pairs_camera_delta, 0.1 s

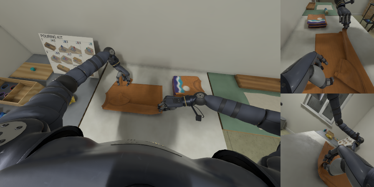R 137 104 598, -43 48 76, -90 -28 -34, 0, tips 17 42 122, 24 57 125, 7 57 124, -10 43 56, -22 42 51. L -126 -69 692, -17 89 43, -96 -6 -26, 29, tips 15 -16 124, 15 -77 125, 6 -44 74, -10 -40 66, -22 -39 59. Base. Head 8 60. Camera 639, 0 -50 -87

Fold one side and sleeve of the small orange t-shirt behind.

R: position x=+0 y=+7 z=+4 rotation rx=-1.0 ry=-1.1 rz=+1.2 grip=+1 thumb thumb_x=+0 thumb_y=+10 thumb_z=-3 index index_x=-2 index_y=-8 index_z=-3 middle middle_x=-1 middle_y=-6 middle_z=-2 ring ring_x=+0 ring_y=+0 ring_z=+0 little little_x=+0 little_y=+0 little_z=+0 | L: position x=+0 y=+0 z=+0 grip=+1 thumb thumb_x=+0 thumb_y=+0 thumb_z=+0 index index_x=+0 index_y=+1 index_z=+0 middle middle_x=+0 middle_y=+0 middle_z=-1 ring ring_x=+0 ring_y=+0 ring_z=+0 little little_x=+1 little_y=+0 little_z=-1 | base forward=+0 left=+0 turn_left=+0.0 | head pan=+0.1 tilt=-0.1
